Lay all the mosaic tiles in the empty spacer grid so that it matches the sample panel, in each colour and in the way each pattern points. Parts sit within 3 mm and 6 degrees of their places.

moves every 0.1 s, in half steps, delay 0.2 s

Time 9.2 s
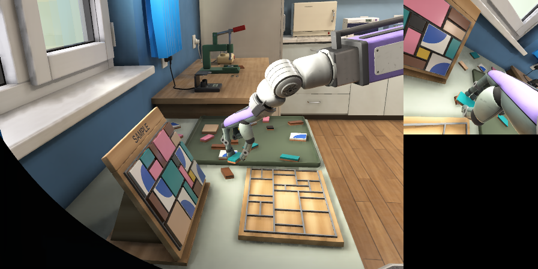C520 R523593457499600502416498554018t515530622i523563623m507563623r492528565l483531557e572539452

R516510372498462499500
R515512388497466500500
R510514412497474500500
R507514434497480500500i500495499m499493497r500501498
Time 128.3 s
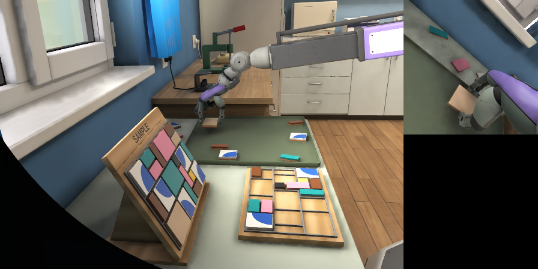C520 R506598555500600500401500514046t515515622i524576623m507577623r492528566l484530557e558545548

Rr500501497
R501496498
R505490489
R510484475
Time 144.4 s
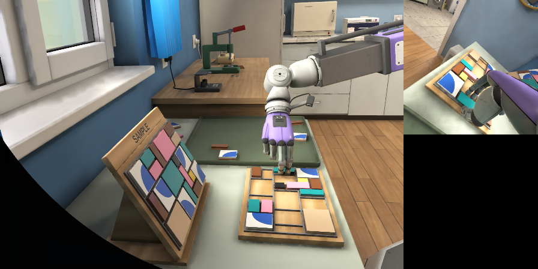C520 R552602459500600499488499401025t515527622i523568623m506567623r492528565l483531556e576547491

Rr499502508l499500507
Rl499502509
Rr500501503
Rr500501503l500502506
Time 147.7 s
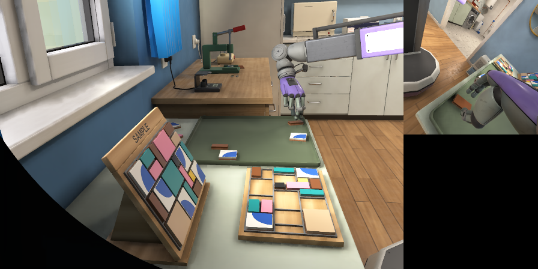C520 R584599564500600499518499402033t515524622i523572623m506572623r492531578l482532570e596545578

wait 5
R501500498
hold
hold
hold
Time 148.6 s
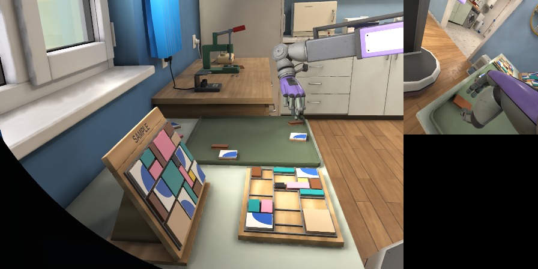C520 R584599564500600500518500402033t515524622i523572623m506572623r492531578l482532570e596545578

R501516498
R500530497
R500530497
R500520500
hold
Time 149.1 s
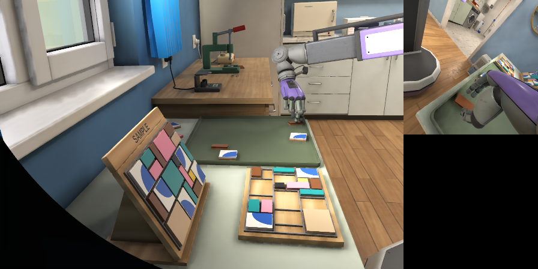C520 R584603564500600500518500402033t515524622i523572623m506572623r492531578l482532570e596548577

R502502501
Rt500502500i500498500m500498500
Rt500505500i500495500m500494500
Rt501509500i500492500m500491500
R500500500t501505500i500495500m500494500
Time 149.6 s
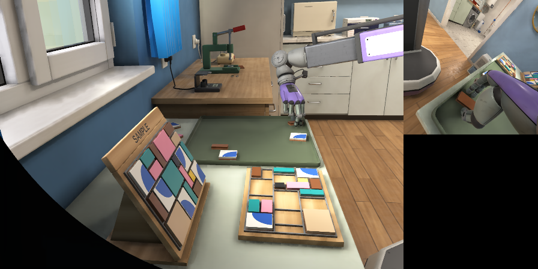C520 R584605564500600500518500402032t514524622i523572623m506572623r492531578l482532570e596550577

R501498498t500504500i500494500m500494500
Rt500502499i500498500m500498499
R500496500t501507497i500497499m500497498r500499498l501500498
R502494501t501513496i499496499m500495498r500499496l502499496
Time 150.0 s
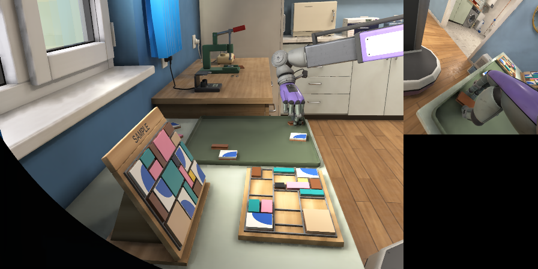C520 R584605564500600500518500402021t515529622i524565623m506564623r492531578l482532570e596550577

R502490501i499495499m500494498r500499496
R502482501i499494499r500499496l502499496
R500474500r500499496l502499496
R501470498r500499496l501499496
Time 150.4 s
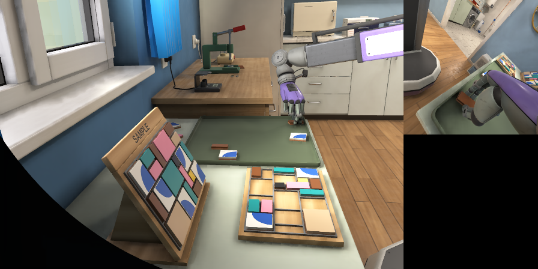C520 R584604564500600500518500402019t515531621i523565623m506564623r492531575l483531567e596549577

R501472498r500499496l501499496
R502480501r500499496l501500497
R502492501r500499496l501500497
Rr500499496l500500498
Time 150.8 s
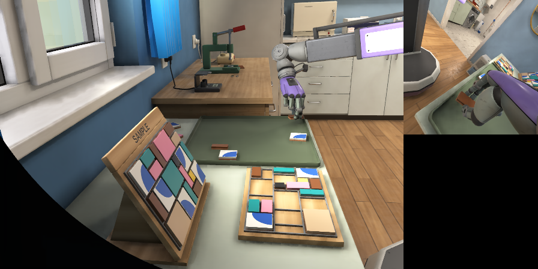C520 R584599564500600500518500402019t515530622i523564623m506564623r492529571l484530562e596544577

Rr500499496
R500498497
R498492489r500500497l500501499
R496486475
R490484452500502500500
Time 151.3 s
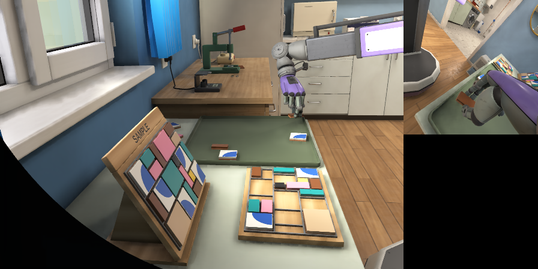C520 R584598564500600500518500402019t515530622i523564623m506564623r492528566l483530558e596543577

R482486429500504500500
R476488405500506500500r500501498
R473488388497506500500
R469488373497508500500
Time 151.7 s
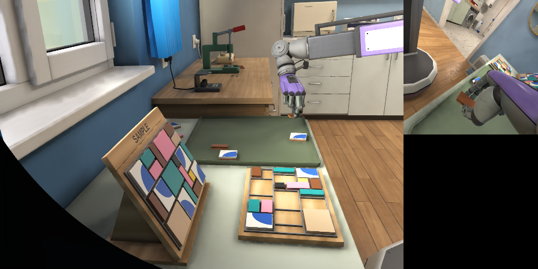C520 R581595554500600500516500401019t515530622i523564623m506564623r492528565l483531557e595541569

R465490368497508500500
R466492367499508502500
R466494367499508502500
R466494367497508500500
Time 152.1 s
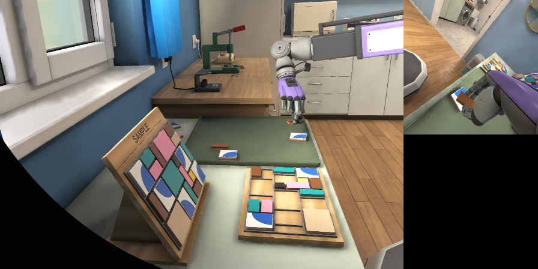C520 R575593529501600500512500401019t515530622i523564623m506564623r492529564l483531557e591540549

R465496366497508500500
R466498367497508500500
R466498367496508502500
R467498365496508502500
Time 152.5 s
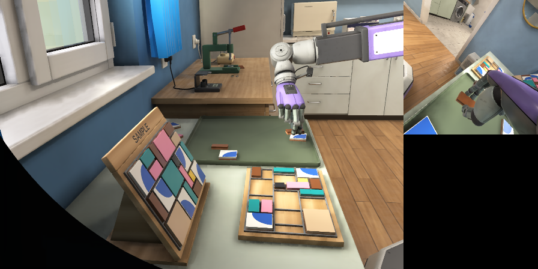C520 R568593502501600500506500400019t515530622i523564623m506564623r492529564l483531557e587539526

R468498368499508502500
R467498369499508502500
R465500368497508500500
R465502366496508502500
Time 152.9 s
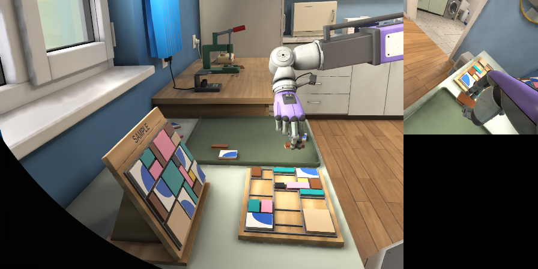C520 R562593474501600500501500400019t515530622i523564623m506564623r492529564l483531557e582539503

R465502368496508502500
R466502367498508503500
R466504367499508502500
R467506369497508500500
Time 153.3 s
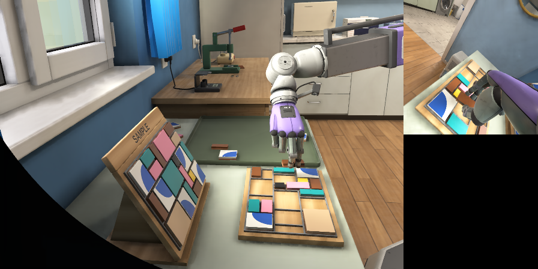C520 R555593446501600499495500400019t515530622i523564623m506564623r492529564l483531557e576540480

R466508371497508500500
R469510381
R472510390498506503500
R479512412496506502500
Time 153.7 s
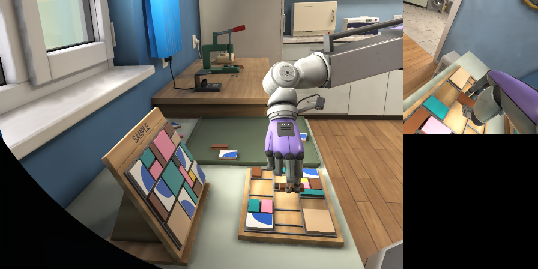C520 R548595418502600499490500400019t515530622i523564623m506564623r492529564l483531557e569541456

R483514437
R489512463499502502500
R494508481
R499504494
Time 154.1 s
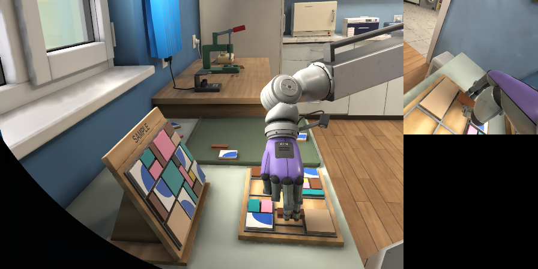C520 R543598399501600498487499401019t515530622i523564623m506564623r492529564l483531557e565544439

hold
hold
R502496501
hold
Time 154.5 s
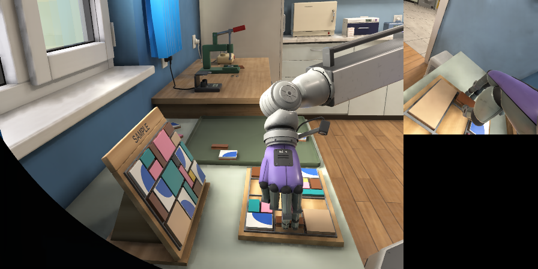C520 R542599396501600498486499401019t515530622i523564623m506564623r492529564l483531557e564546437

Rt501510497m499493497
hold
hold
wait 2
R502496504
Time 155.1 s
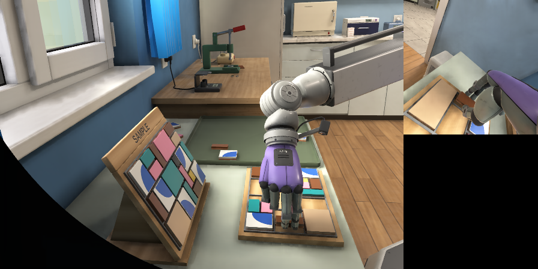C520 R542599396501600498486498401018t515530622i523564623m506563623r492529564l483531557e564546437

hold
hold
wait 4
R502504501491500503500
R502510501483498507500
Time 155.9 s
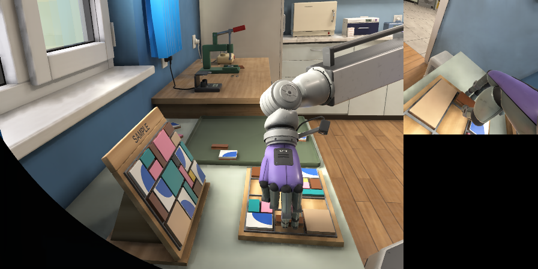C520 R542599397501600498486498401018t515530622i523564623m506563623r492529564l483531557e564546437

R502510501485498507500
R502508501
R502502504
R504500505503500500500t500511497m500494498
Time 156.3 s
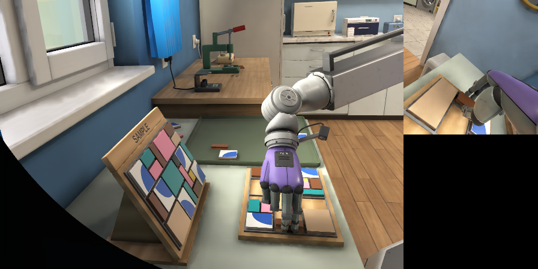C520 R542601396497599490488490401018t515530622i523564623m506563623r492529564l483531557e566549440

R503500502509500494500
R500500497517500490500
R500500497514500490500
Rt500508497i500496499m500496498
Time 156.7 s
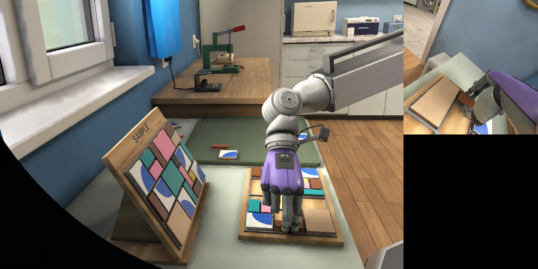C520 R543602397499600493488493401019t515530622i523564623m506563623r492529564l483531557e565550439

R502498501t500503499i500499499m500499499
Rt501500500i500501500m500501500r500500499
Rt500499500r500500499
Ri500501500m500501500r499500500
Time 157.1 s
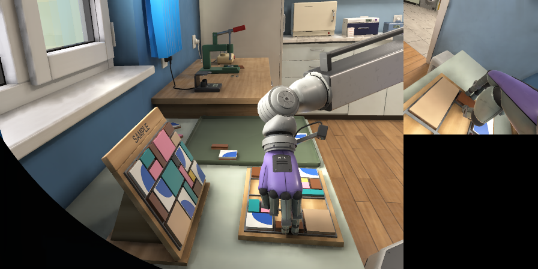C520 R542602396503600499487499401019t514529622i524564623m506564623r492529564l483531557e563548436

Rt500499500i500501500m500501500r499500500
Rt500497500i500503500m500503500r500500499
Rm500503500r500500499
Ri500503500r500500501l500500501
